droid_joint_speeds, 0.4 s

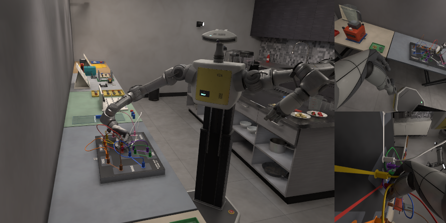R joints 5 61 -11 95 120 -65 -145, 535 -392 61, 68 42 -60, -52 85 0, 0, tips 18 39 122, 19 62 124, 7 48 67, -11 47 59. L joints 45 106 -36 116 139 -63 21, 465 372 401, -43 -54 -73, -90 30 31, 15, tips 16 -29 122, 18 -73 123, 6 -47 80, -11 -44 71. Torso joints 846. Base. Camera 1626 446 759, -85 -43 -32, -46 89 4

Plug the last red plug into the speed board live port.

[0.00, -0.02, -0.01, -0.01, -0.01, 0.00, -0.01, 1.00, 0.000, 0.000, 0.000, 0.000, 0.000, 0.000, 0.000, 0.000, 0.000, 0.000, 0.000, 0.000, 0.00, 0.00, 0.00, 0.00, 0.00, 0.00, 0.00, 0.86, 0.000, 0.000, 0.000, 0.000, 0.000, 0.000, 0.000, 0.000, 0.000, 0.000, 0.000, 0.000, 0.000, 0.000, 0.000, 0.000]
